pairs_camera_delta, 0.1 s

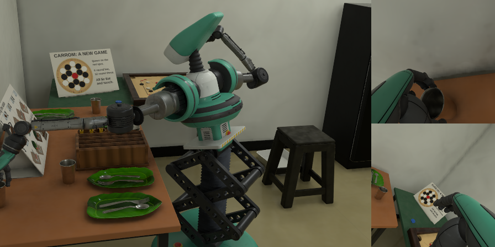R -11 -390 2279, -48 74 47, -81 -58 11, 96, tips 15 -12 123, 21 106 124, 4 106 125, -13 107 122, -28 104 102. L -643 215 1424, -4 93 36, 72 -22 65, 57, tips 15 -11 125, 24 -83 125, 6 -83 125, -10 -40 66, -21 -39 59. Base. Camera 816, 4 -93 -36

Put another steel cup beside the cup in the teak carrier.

R: position x=+0 y=+0 z=+0 thumb thumb_x=+0 thumb_y=+0 thumb_z=+0 index index_x=+0 index_y=+0 index_z=+0 | L: grip=-8 thumb thumb_x=+0 thumb_y=-4 thumb_z=+0 index index_x=+0 index_y=+5 index_z=+0 middle middle_x=+0 middle_y=+5 middle_z=+0 ring ring_x=+0 ring_y=+0 ring_z=+0 little little_x=+0 little_y=+0 little_z=+0 | base forward=+0 left=+0 turn_left=+0.0
